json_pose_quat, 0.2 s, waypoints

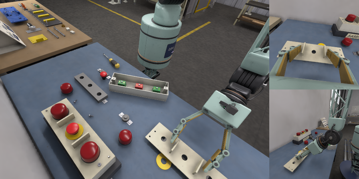R 617 -593 60, 0 -77 -64, -100 0 0, 124. Base. Camera 557 -882 569, -43 52 -74, 71 70 8
{"arm": {"position": [0.617, -0.593, 0.060], "rotation": [0.299, 0.640, -0.641, 0.301], "gripper": 0.124}, "base": [0.000, 0.000, 0.000]}

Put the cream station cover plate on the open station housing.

{"arm": {"position": [0.616, -0.593, 0.060], "gripper": 0.094}}
